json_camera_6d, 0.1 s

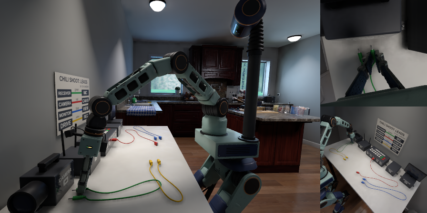R -267 270 545, -23 97 4, -24 -10 97, 11. Base. Camera 352, 2 -100 -10
{"arm": {"position": [-0.267, 0.270, 0.545], "rotation": [-0.943, -0.214, -0.257, -0.241, -0.098, 0.966], "gripper": 0.011}, "base": [0.000, 0.000, 0.000]}

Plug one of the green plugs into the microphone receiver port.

{"arm": {"position": [-0.263, 0.241, 0.544], "rotation": [-0.945, -0.214, -0.249, -0.233, -0.098, 0.968], "gripper": 0.006}, "base": [0.000, 0.000, 0.000]}
